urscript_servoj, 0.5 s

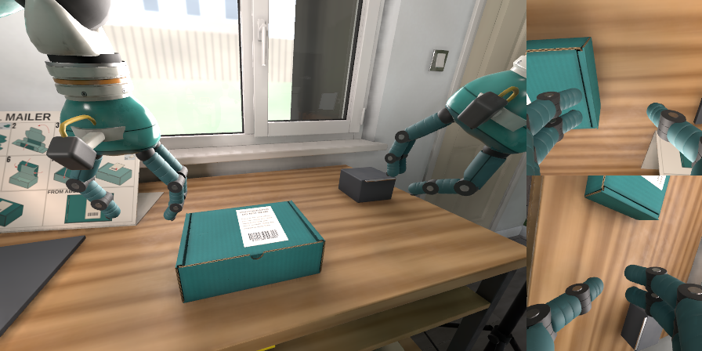R joints 39 60 -17 123 64 -81 17, 480 -219 965, 47 32 -82, 68 46 57, 19, tips 0 -19 146, 12 18 146, -12 18 146. L joints 76 58 -61 117 73 -92 -8, 447 167 933, 21 4 -98, -14 99 1, 60, tips 0 40 145, 12 -38 146, -12 -38 147. Torso joints 477. Base. Head 0 20. Camera 201 0 1071, 94 0 -35, 0 -100 0
servoj([0.6777, 1.0431, -0.3011, 2.1434, 1.1161, -1.4082, 0.3033]) # right
rq_move(216) # right
set_thumb([0.000, -0.019, 0.146]) # right
set_index([0.012, 0.018, 0.146]) # right
set_middle([-0.012, 0.018, 0.146]) # right
servoj([1.3272, 1.0097, -1.0702, 2.0407, 1.2660, -1.6025, -0.1483]) # left
rq_move(133) # left
set_thumb([0.000, 0.040, 0.145]) # left
set_index([0.012, -0.038, 0.146]) # left
set_middle([-0.012, -0.038, 0.147]) # left
set_torso([0.477])
set_base([0.000, 0.000, 0.0000])
set_head([-0.0029, 0.3567])

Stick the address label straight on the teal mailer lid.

servoj([0.6780, 1.0423, -0.3033, 2.1441, 1.1137, -1.4099, 0.3054]) # right
rq_move(215) # right
set_thumb([0.000, -0.019, 0.145]) # right
servoj([1.2852, 1.1722, -1.0456, 2.2230, 1.2629, -1.5858, -0.0190]) # left
rq_move(132) # left
set_index([0.012, -0.039, 0.146]) # left
set_middle([-0.012, -0.038, 0.146]) # left
set_base([0.000, 0.000, -0.0002])
